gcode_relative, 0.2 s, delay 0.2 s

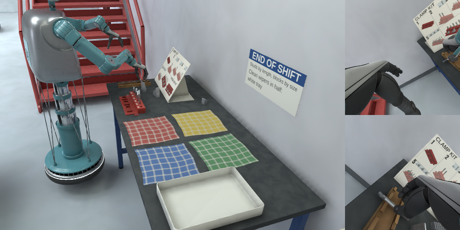R 566 -154 57, 6 -1 -100, 96 -27 6, 21, tips 15 29 124, 21 65 125, 4 65 125. L 473 98 249, 0 0 -100, -100 0 0, 96, tips 15 12 123, 21 -106 124, 4 -106 125. Base. Camera -324 -1927 834, 49 72 -49, 84 -55 2

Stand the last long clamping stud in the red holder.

T1 G91 G1 X0.1 Y0.3 Z-8.9 A0.0 B0.0 C0.0 S21.4
